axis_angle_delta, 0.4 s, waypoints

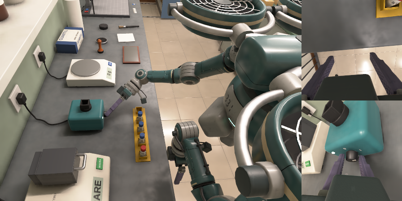R 493 -287 49, 70 51 -50, 0 -71 -71, 32. L 242 -2 49, 0 0 -100, 0 -100 0, 80. Camera 414 340 749, -12 -70 -70, -99 10 7

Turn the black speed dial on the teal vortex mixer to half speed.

right position: -4.2 -2.0 5.4; rotation: 0.00 0.93 -0.36 0.6; gripper: 4.8
left position: 0.0 0.0 0.0
